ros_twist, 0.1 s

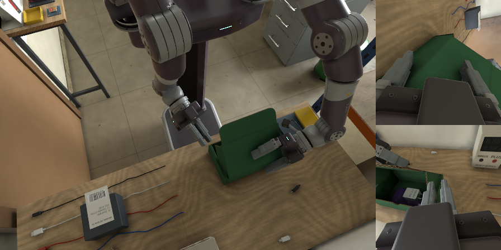R 419 -73 985, 86 35 -37, 40 -91 7, 13. L 521 98 914, 8 -86 -50, -41 -48 77, 94. Base. Camera 663 -179 1629, -44 9 -90, 27 96 -3

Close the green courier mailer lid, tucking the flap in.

right_twist: {linear: {x: 0.010, y: -0.030, z: 0.086}, angular: {x: -0.21, y: 0.54, z: 0.12}}
right_gripper: {position: 0.010}
left_twist: {linear: {x: 0.000, y: 0.000, z: 0.000}, angular: {x: 0.00, y: 0.00, z: 0.00}}
left_gripper: {position: 0.094}
cmd_vel: {linear: {x: 0.000, y: 0.000}, angular: {z: 0.00}}
